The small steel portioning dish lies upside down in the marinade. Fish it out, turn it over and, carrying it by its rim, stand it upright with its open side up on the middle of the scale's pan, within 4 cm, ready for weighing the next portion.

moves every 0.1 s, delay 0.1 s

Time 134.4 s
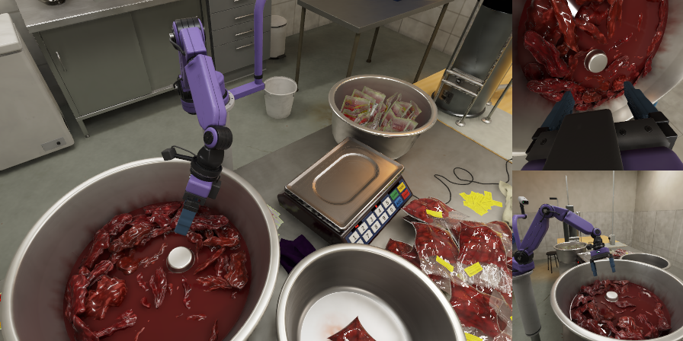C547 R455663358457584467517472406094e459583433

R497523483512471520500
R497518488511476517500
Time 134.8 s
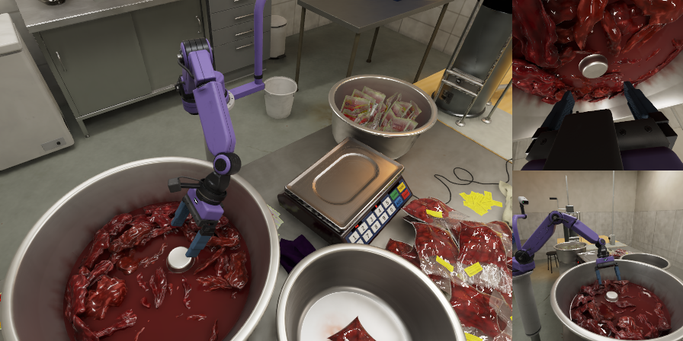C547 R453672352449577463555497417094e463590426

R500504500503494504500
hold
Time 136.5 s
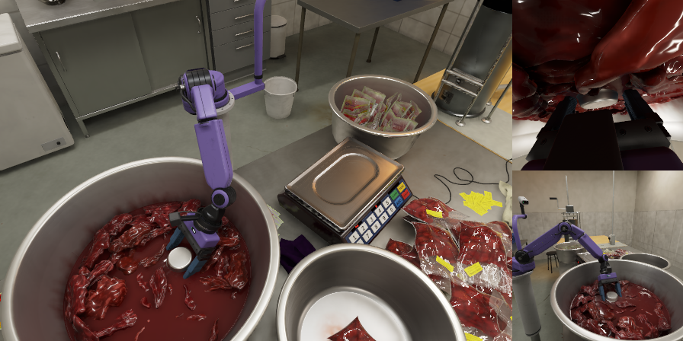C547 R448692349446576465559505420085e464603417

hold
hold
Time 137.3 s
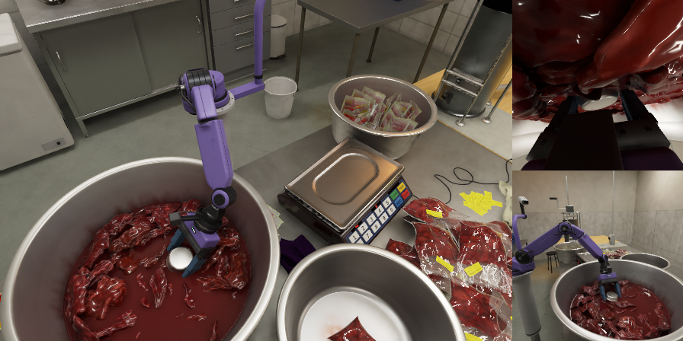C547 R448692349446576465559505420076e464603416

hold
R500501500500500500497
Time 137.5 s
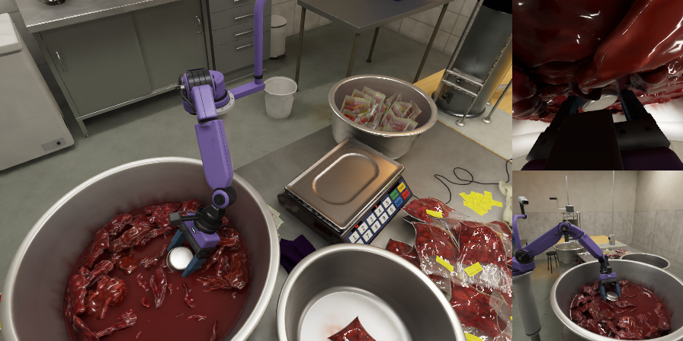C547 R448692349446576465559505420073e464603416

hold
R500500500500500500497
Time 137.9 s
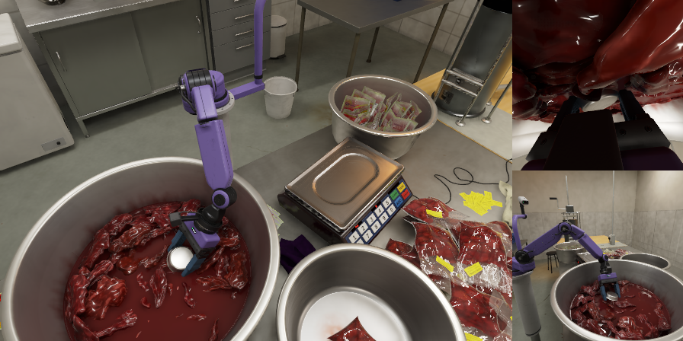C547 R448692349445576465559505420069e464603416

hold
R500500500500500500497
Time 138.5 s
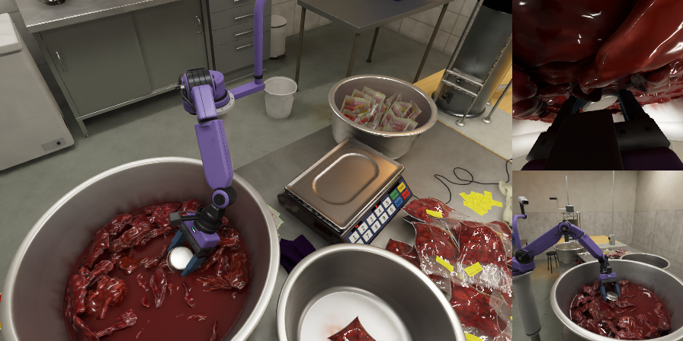C547 R448692349446576465560505420069e464603416

hold
hold
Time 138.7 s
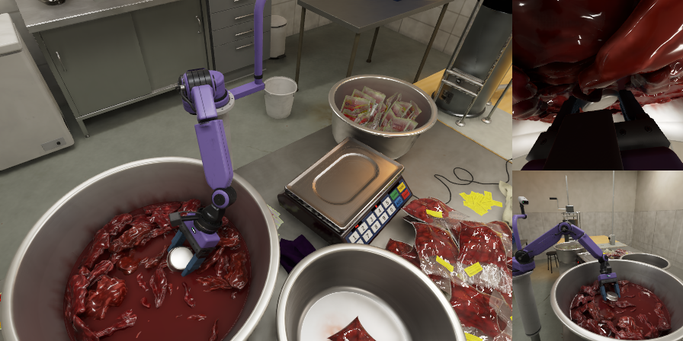C547 R448692349446576465560505420069e464603416

hold
R500496500
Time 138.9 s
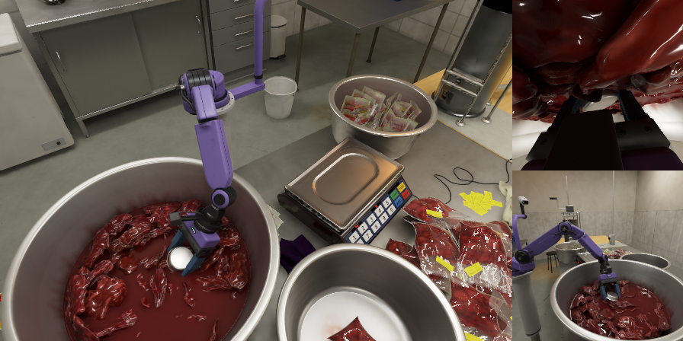C547 R448692349446576465560505420069e464603416

R500491500
R500485500
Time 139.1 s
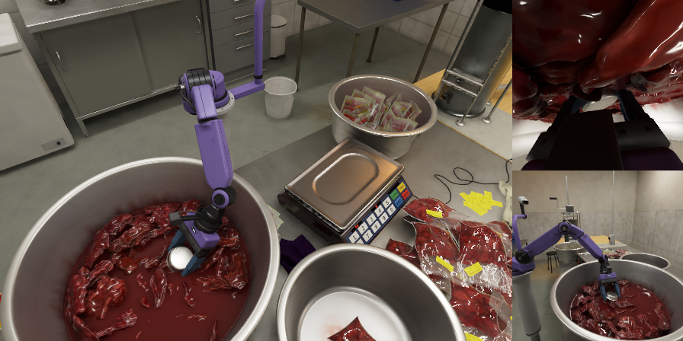C547 R448691349446576465560505420069e464602417

R500479500
R500475500
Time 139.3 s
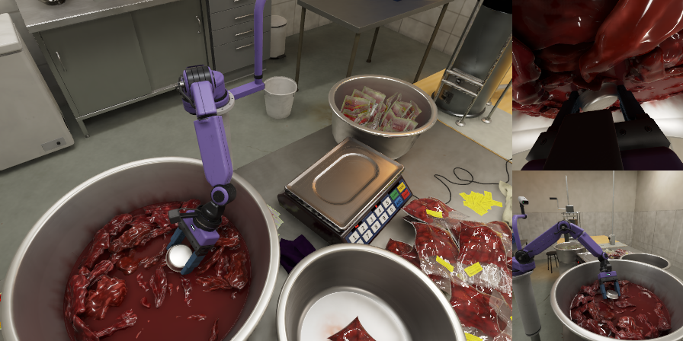C547 R448687349446576465560505420069e463599419

R499474500
R500479500
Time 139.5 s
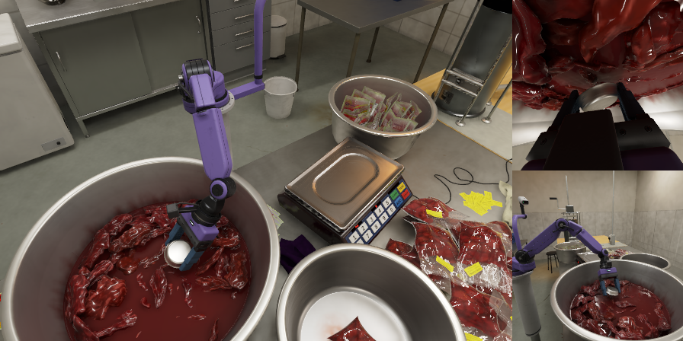C547 R448681349446576465560505420069e463596421

R500486500
R500493500
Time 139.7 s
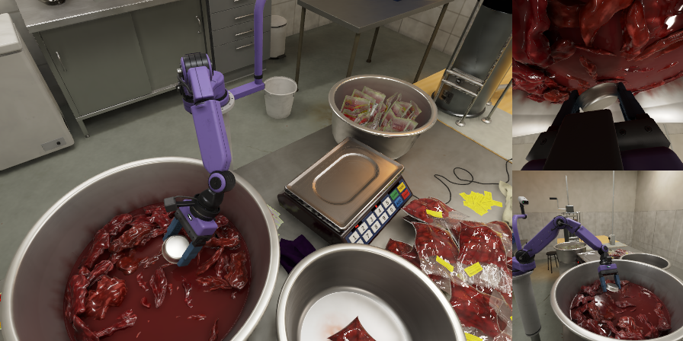C547 R448677349446576465560505420069e462594422

hold
hold
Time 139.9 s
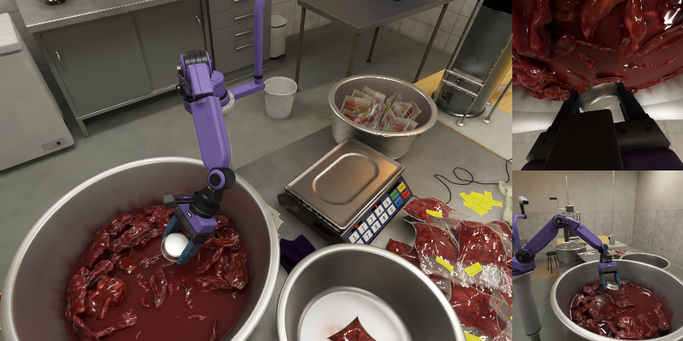C547 R448676349446576465560505420069e462594422

hold
hold
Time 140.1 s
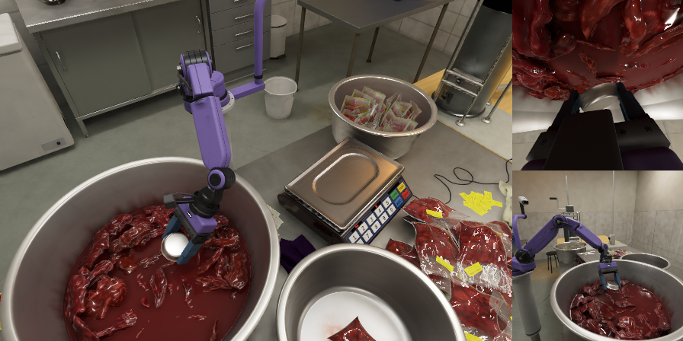C547 R448676349446576465560505420069e462594422

hold
hold
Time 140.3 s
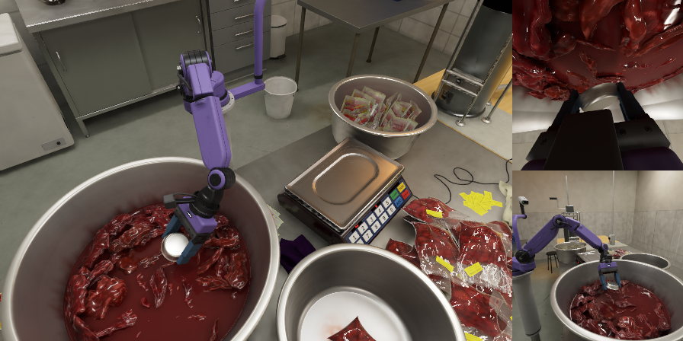C547 R448676349446576465560505420069e462594422

hold
hold
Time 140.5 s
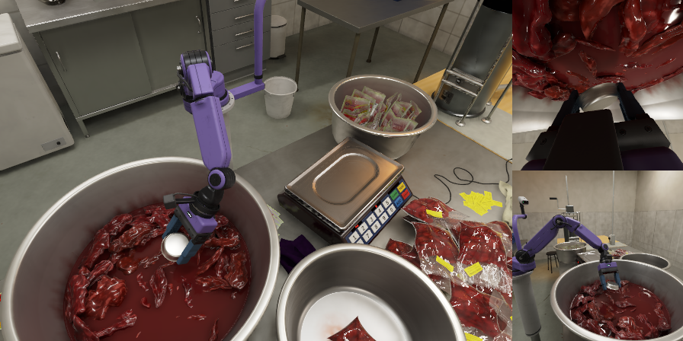C547 R448676349446576465560505420069e462594422

hold
R503494501498501499500
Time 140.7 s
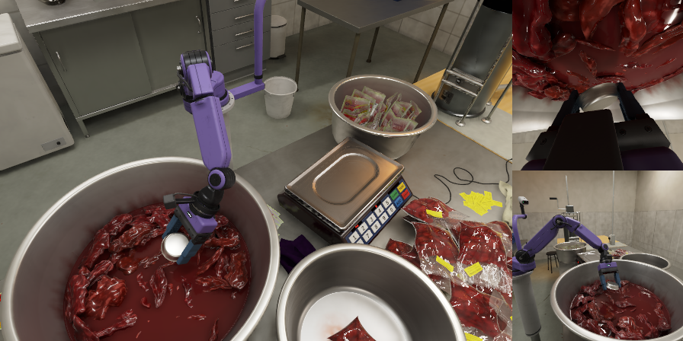C547 R448676349446576465560505420069e462594422

R507486502496502497500
R513475503492503495500
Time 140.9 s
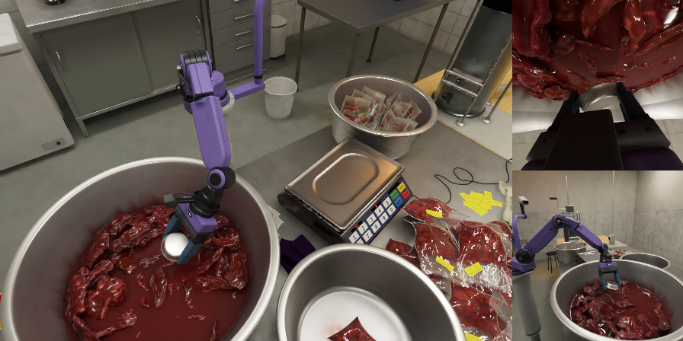C547 R449674349446576464559503419069e462592424

R520465506489504493500e499481523
R527459509486505491500
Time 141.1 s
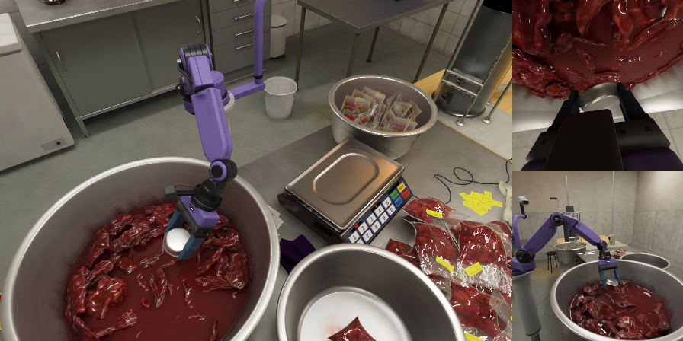C547 R452667350449576460557495418069e462587429

R532456510484506488500
R540455513484506486500
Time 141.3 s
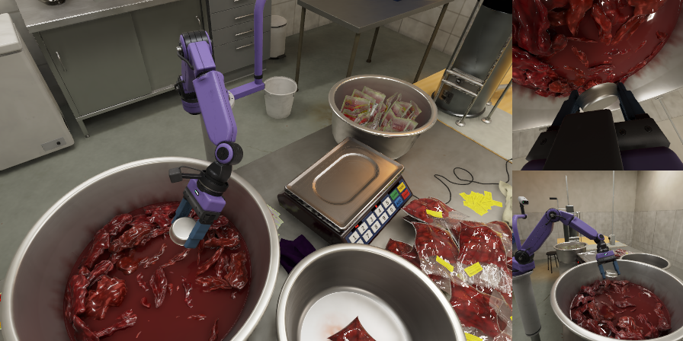C547 R459658353453575453552480417069e462582436

R545456516485506485500
R549461517486506483500
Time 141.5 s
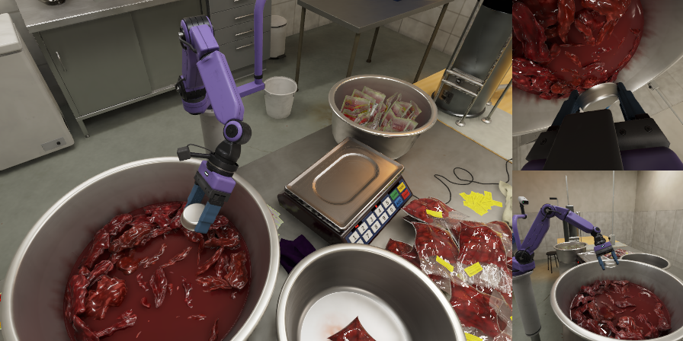C547 R468648356460574446545465418069e463577444

R550468517487506482500
R552479518488506481500
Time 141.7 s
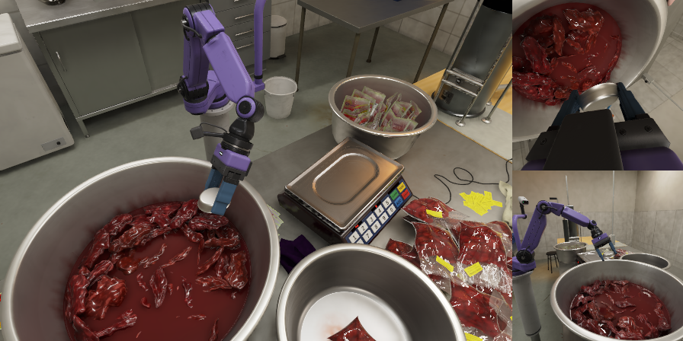C547 R479639360467573440536450421069e464574449

R552489519489505480500
R552495519490505480500
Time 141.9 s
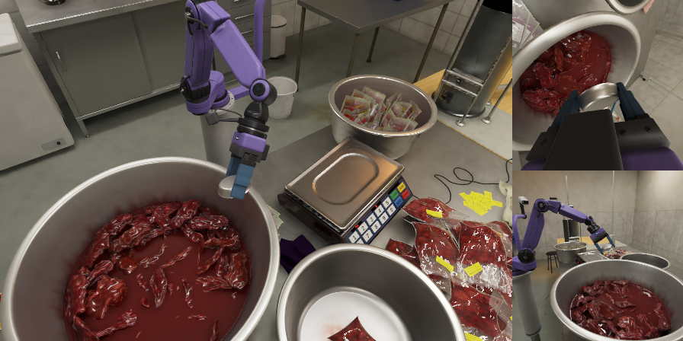C547 R491635364475571435524439424069e466573453

R552499518492505479500
R552500519494504477500
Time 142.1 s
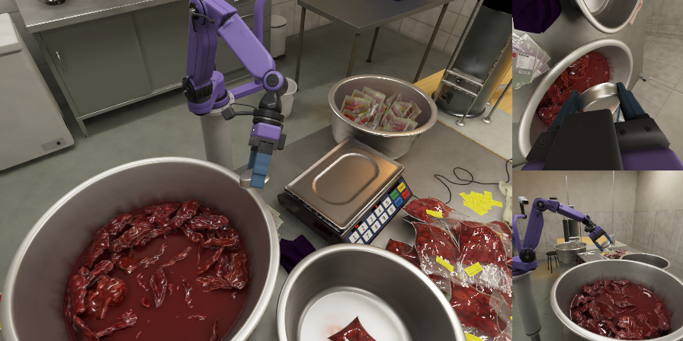C547 R502635369484570430511431428069e469572456

R552500519495504476500
R552500519496505477500e510502504
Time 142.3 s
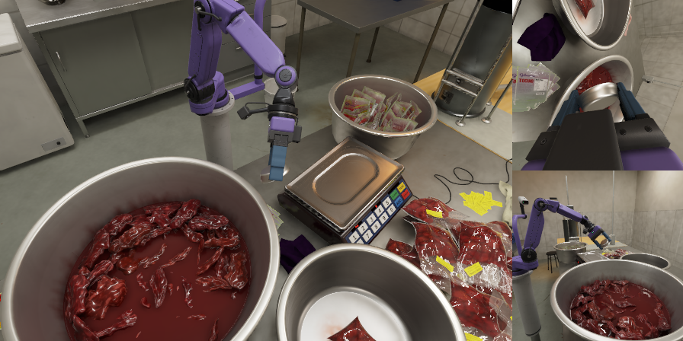C547 R514635373494569428496428431069e471572458

R553501520498504476500
R552506520500504475500
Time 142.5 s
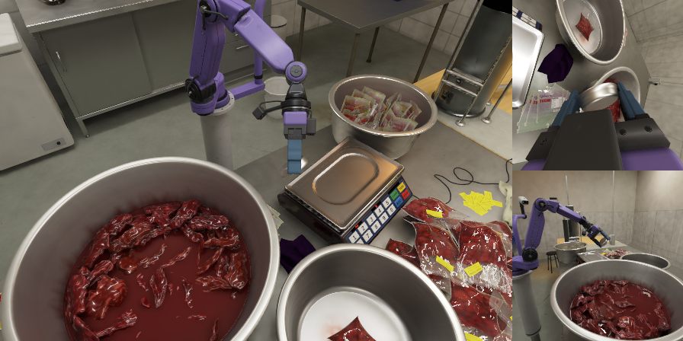C547 R525635378504567426480428433069e474573458

R553511520502504476500
R552518521504503476500
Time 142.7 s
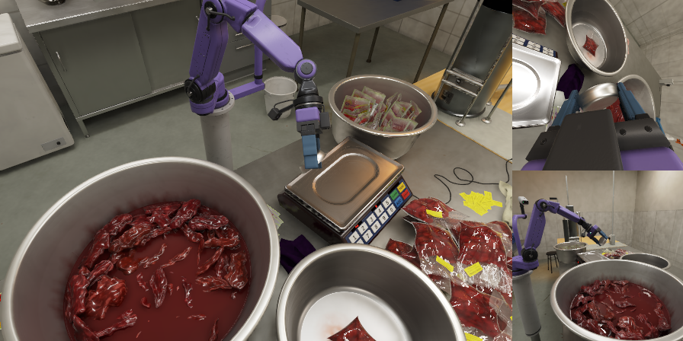C547 R537636383514566426465434434069e478574459

R552523521505503475500
R551527520507503476500
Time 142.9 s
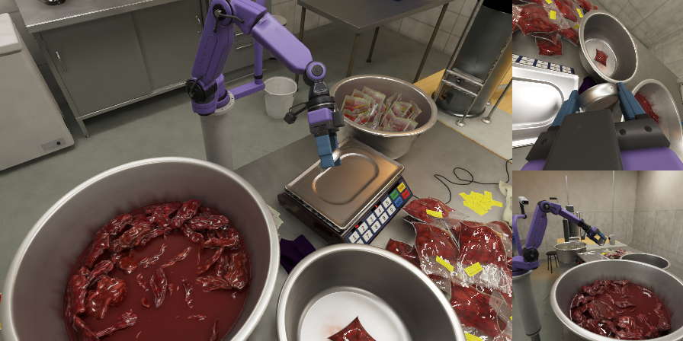C547 R549641388525565428452444433069e483576458

R548528520508502476500
R543529518510502476500
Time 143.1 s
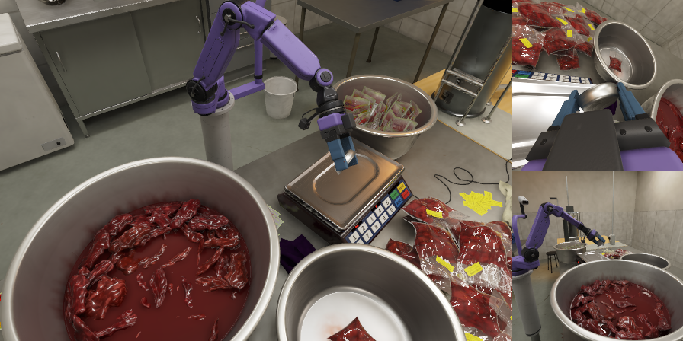C547 R560647392535564431441458431069e488579457

R536529515512502478500
R529526512511502481500
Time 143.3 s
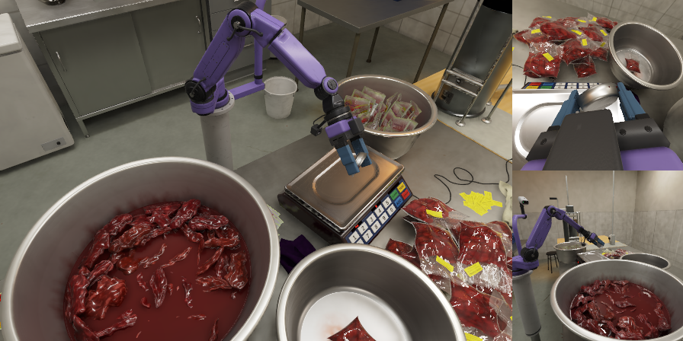C547 R569654396545562436434475429069e492584456

R522522510510502485500
R515516506508501490500
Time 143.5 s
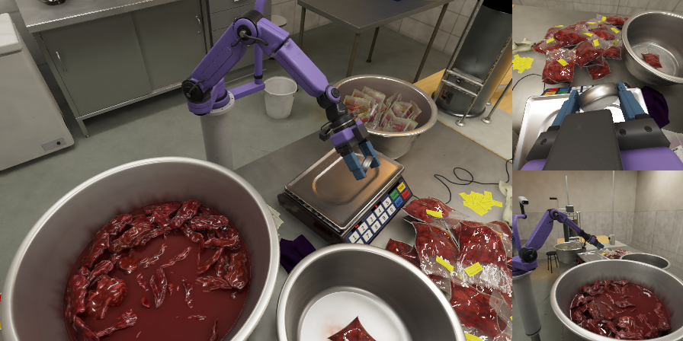C547 R575659399552561440431490429069e494589455

R508509503505500494500
R503504501502500497500
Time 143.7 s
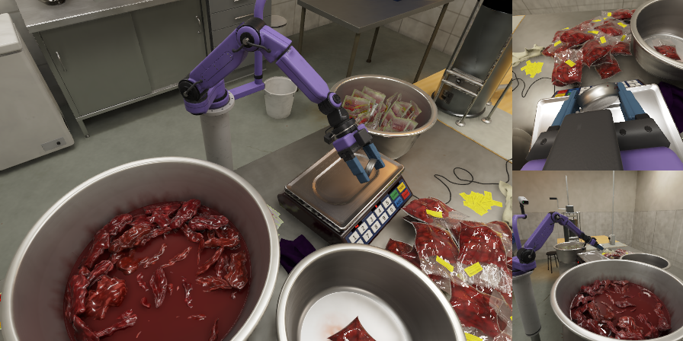C547 R578662400556561444430498429069e495591455

hold
hold
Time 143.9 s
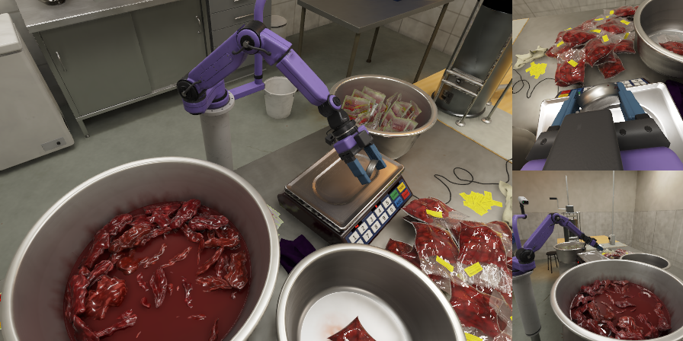C547 R579663401557561444430500429069e495591455

hold
R500500500
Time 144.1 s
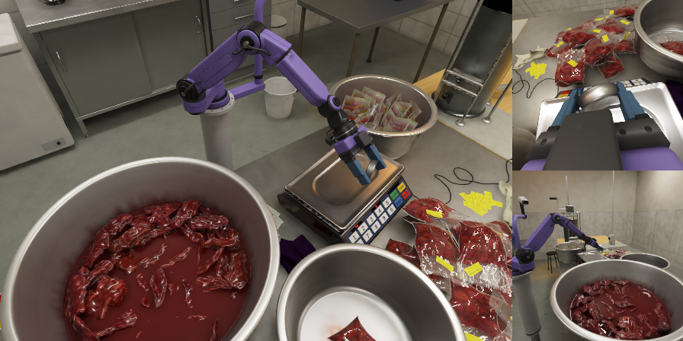C547 R579663401557561444430500429069e495591455

hold
hold
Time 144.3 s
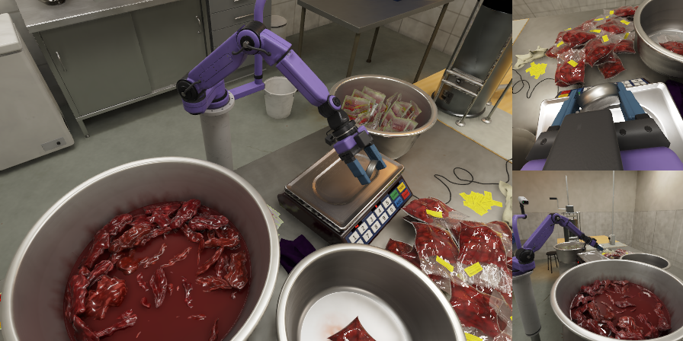C547 R579663401557561444430500429069e495591455

hold
hold
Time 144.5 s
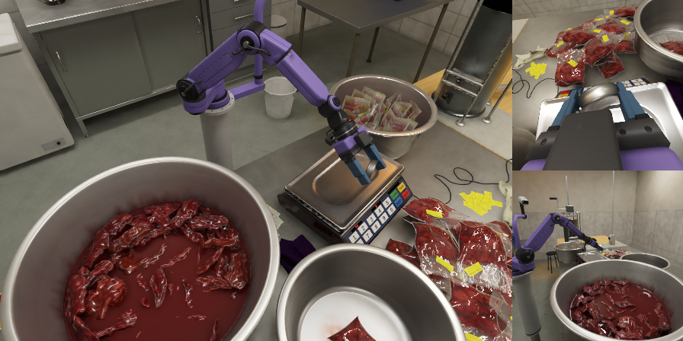C547 R579663401557561444430500429069e495591455

hold
hold
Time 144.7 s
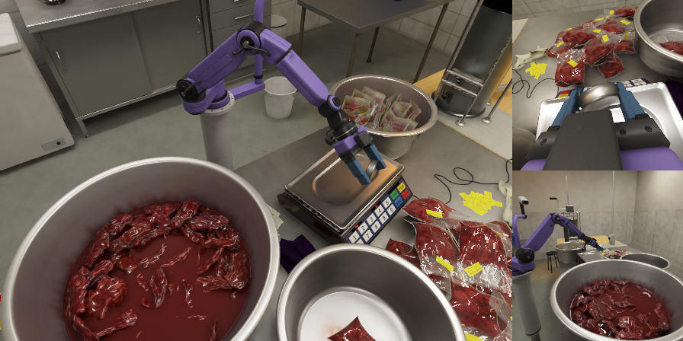C547 R579663401557561444430500429069e495591455

hold
hold
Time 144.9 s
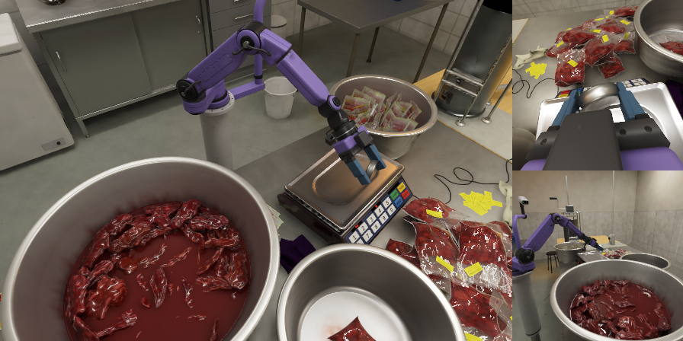C547 R579663401557561444430500429069e495591455

hold
hold
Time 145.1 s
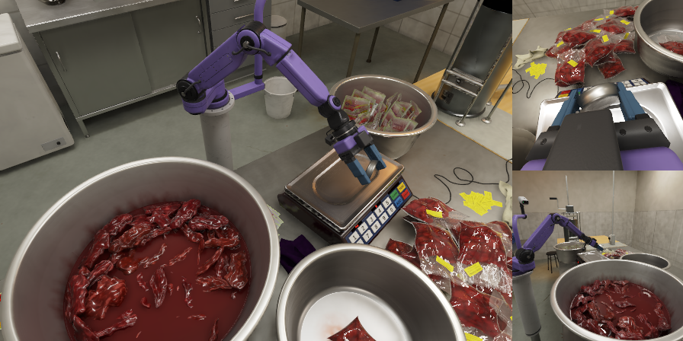C547 R579663401557561444430500429069e495591455

hold
hold
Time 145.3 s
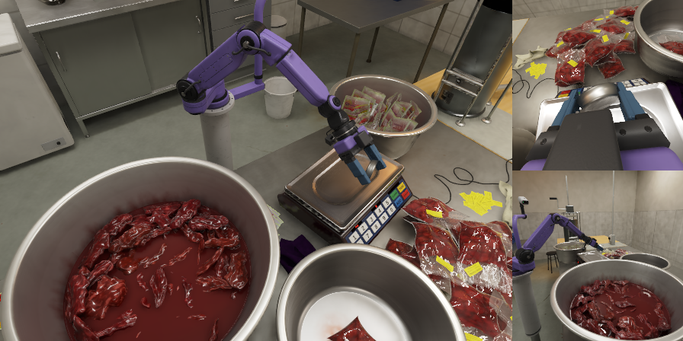C547 R579663401557561444430500429069e495591455

hold
hold
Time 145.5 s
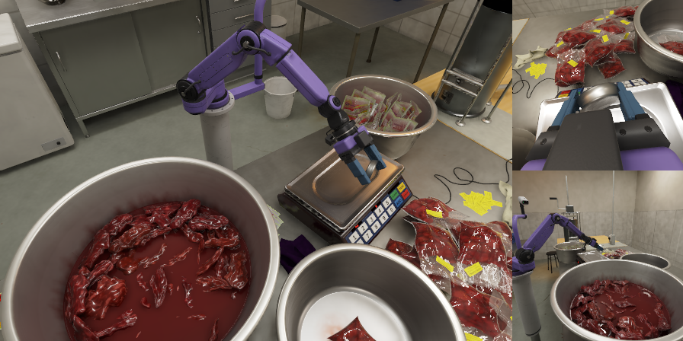C547 R579663401557561444430500429069e495591455

hold
hold
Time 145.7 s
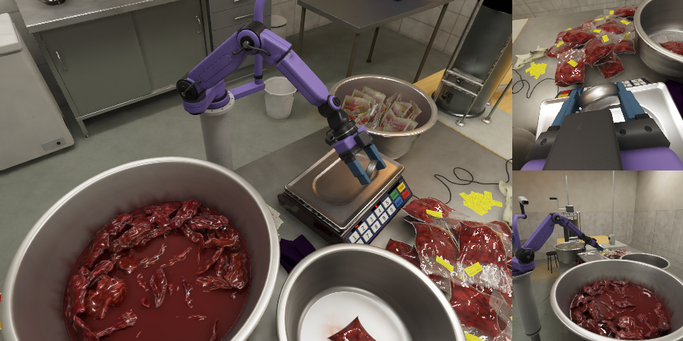C547 R579663401557561444430500429069e495591455

hold
hold
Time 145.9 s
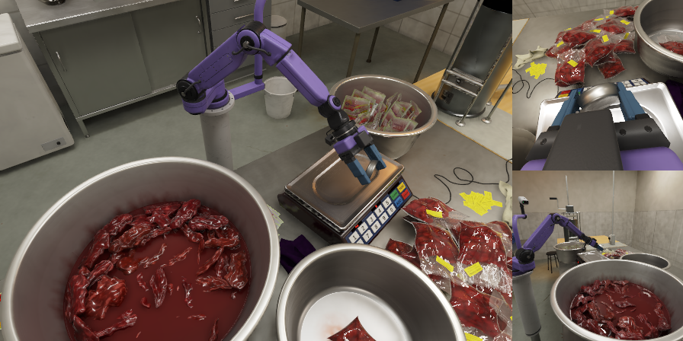C547 R579663401557561444430500429069e495591455

hold
hold
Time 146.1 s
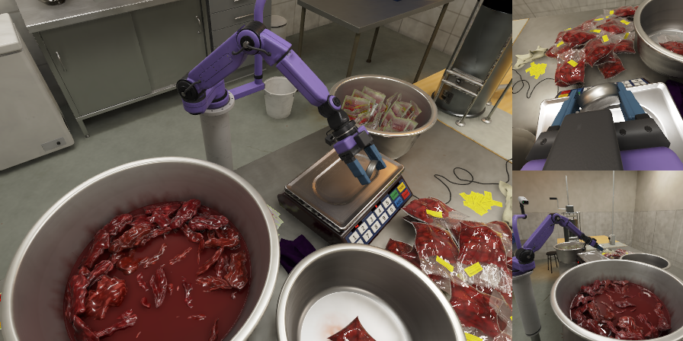C547 R579663401557561444430500429069e495591455

hold
hold
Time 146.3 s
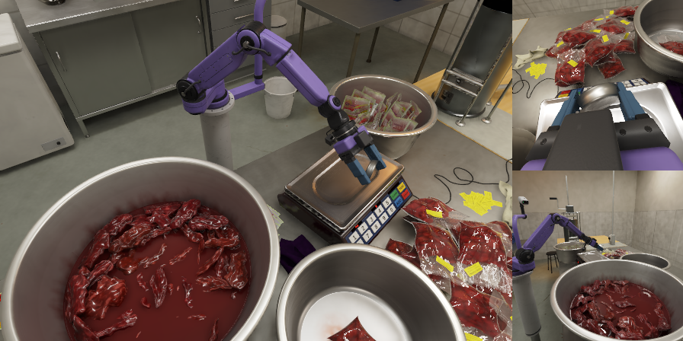C547 R579663401557561444430500429069e495591455

hold
hold
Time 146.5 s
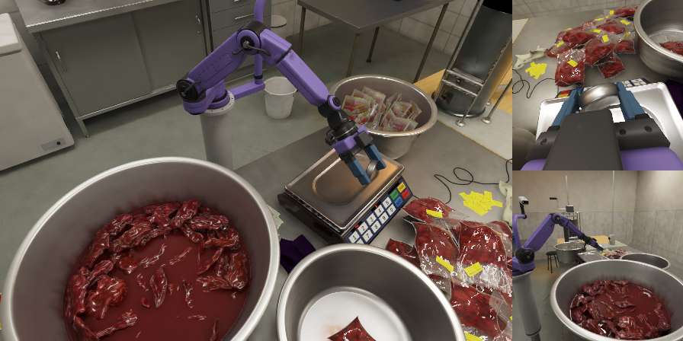C547 R579663401557561444430500429069e495591455

hold
hold
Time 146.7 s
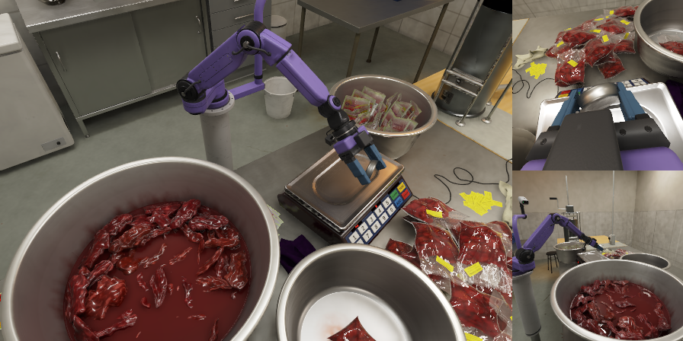C547 R579663401557561444430500429069e495591455

hold
hold
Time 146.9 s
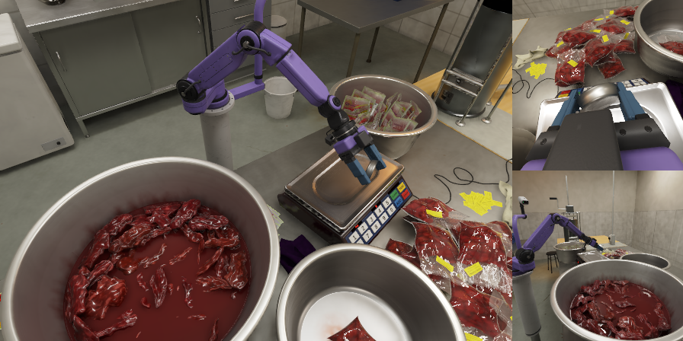C547 R579663401557561444430500429069e495591455

hold
hold
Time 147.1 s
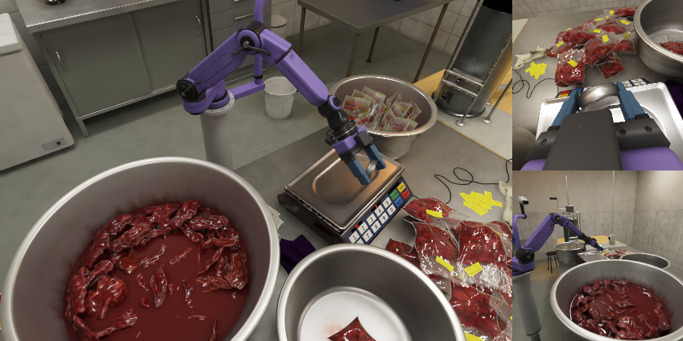C547 R579663401557561444430500429069e495591455

hold
hold
